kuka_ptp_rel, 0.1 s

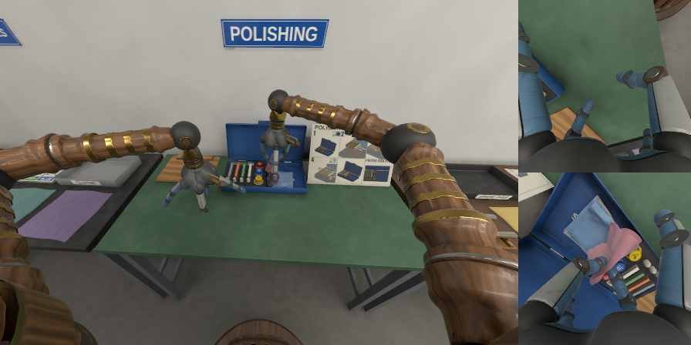R joints 21 94 -90 76 94 -91 -34, 787 -43 986, 0 0 -100, 1 100 0, 0, tips 0 -6 179, 116 0 177, 0 13 179, -116 0 177. L joints 58 95 -89 126 95 -88 83, 550 228 969, 0 -1 -100, -97 -26 0, 66, tips 0 42 179, 146 0 157, 0 -43 178, -146 0 157. Torso joints 246. Base. Camera 122 5 1498, 75 3 -66, 4 -100 0

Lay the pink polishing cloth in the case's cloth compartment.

R: PTP_REL {A1 1.35, A2 -0.37, A3 0.12, A4 1.50, A5 -0.73, A6 0.87, A7 0.12}
L: GRIP(65.9)
